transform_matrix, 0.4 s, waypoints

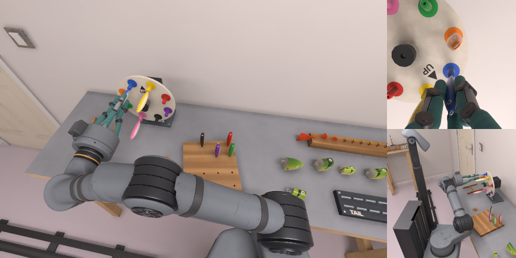R 247 642 245, 92 39 0, -39 92 -3, 16. Base. Camera 2 209 669, 51 33 -79, 55 -84 0
matrix: 0.014 -0.389 0.921 0.247 -0.022 0.921 0.390 0.642 -1.000 -0.026 0.004 0.245; gripper: 0.016
base: 0.000 0.000 0.000

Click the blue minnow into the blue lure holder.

matrix: 0.000 -0.383 0.924 0.259 -0.024 0.923 0.383 0.646 -1.000 -0.022 -0.009 0.243; gripper: 0.000
base: 0.000 0.000 0.001
